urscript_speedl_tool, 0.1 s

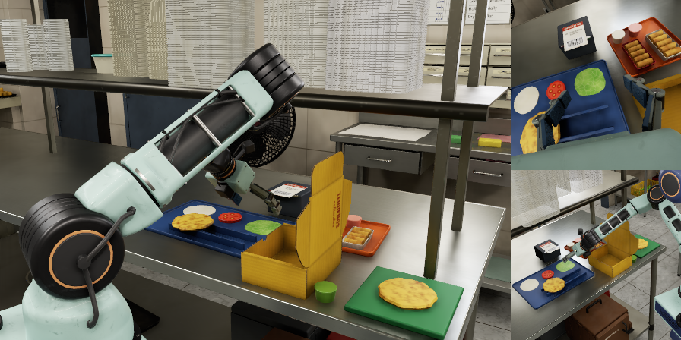R 0 431 1185, 41 71 57, 81 0 -59, 117. Base. Camera 532, 0 27 96, 100 1 0

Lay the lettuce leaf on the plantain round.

speedl(in_tool([0.029, -0.072, 0.142, 0.02, 0.03, -0.04]), a=5)
rq_move(39)
set_base([0.000, 0.000, 0.00])
